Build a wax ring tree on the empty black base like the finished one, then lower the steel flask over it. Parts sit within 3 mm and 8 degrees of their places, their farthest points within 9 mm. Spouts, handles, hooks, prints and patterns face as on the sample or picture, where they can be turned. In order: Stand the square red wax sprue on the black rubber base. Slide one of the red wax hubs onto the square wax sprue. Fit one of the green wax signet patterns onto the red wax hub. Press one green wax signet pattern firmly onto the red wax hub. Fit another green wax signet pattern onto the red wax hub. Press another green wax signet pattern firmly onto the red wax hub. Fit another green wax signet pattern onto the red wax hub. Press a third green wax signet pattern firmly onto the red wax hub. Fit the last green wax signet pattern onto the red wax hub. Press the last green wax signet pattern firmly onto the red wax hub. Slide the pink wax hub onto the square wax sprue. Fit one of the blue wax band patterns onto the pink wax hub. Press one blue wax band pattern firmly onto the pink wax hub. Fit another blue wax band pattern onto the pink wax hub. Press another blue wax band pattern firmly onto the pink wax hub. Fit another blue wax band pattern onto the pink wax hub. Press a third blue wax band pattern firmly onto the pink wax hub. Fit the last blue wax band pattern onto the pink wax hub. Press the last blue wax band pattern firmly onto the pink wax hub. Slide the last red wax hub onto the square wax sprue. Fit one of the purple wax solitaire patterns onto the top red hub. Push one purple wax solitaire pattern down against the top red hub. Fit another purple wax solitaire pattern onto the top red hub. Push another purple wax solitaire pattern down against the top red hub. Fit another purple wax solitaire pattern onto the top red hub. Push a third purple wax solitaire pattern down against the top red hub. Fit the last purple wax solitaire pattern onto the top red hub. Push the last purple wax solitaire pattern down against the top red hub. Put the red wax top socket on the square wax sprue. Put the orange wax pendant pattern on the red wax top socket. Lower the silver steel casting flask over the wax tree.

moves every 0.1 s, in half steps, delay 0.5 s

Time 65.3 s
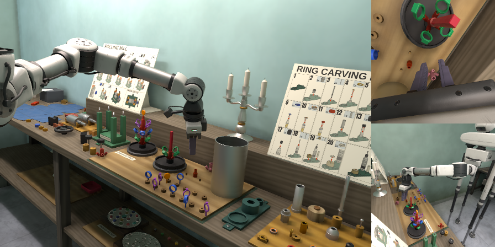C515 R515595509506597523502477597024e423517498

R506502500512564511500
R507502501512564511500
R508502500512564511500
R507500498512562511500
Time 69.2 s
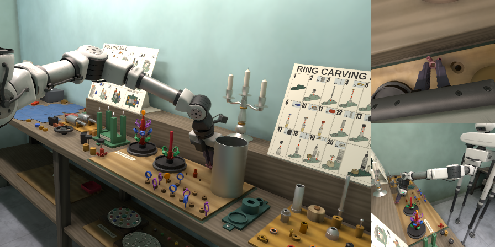C515 R532604508528591530573500432014e430521496

R420432509500478503500e425494512
R421434510500478500500e425506512
R425436509501480499500e432504507
R435444507503482500500e445492500
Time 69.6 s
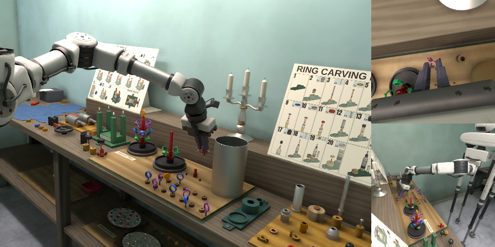C515 R522590509525591533580500440014e421511497

R455464507501486501500
R473482505500490500500
R486494503
hold
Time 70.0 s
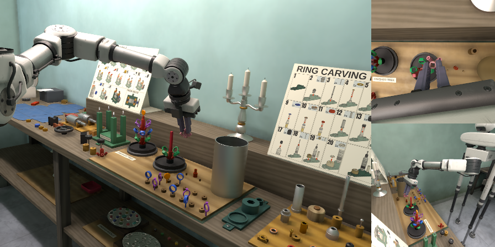C515 R506576511519591537588500453014e405508499

hold
hold
R504500501499494501500
R506500503497488503500
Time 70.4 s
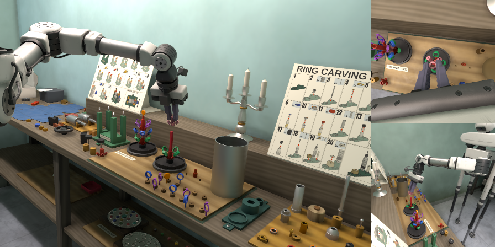C515 R496567513516591540593500462014e397506499

R504500504497486503500
R504500504497488503500
R503498503499492501500
hold
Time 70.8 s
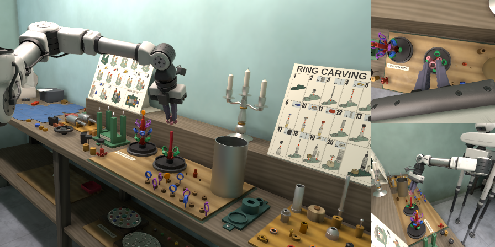C515 R495567513516591540593500463014e396506499

R500500500
hold
R500502500500502500500
R500510500500506500500
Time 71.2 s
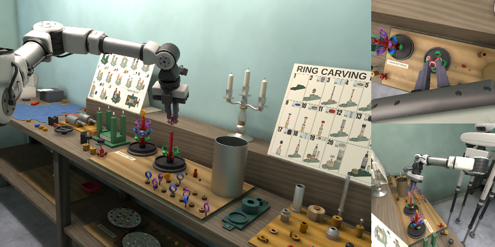C515 R496567513511592539596501471014e400506498

R497522500500510500500
R497526500500514500500
R499526501500514500500
R500520500
R500516500
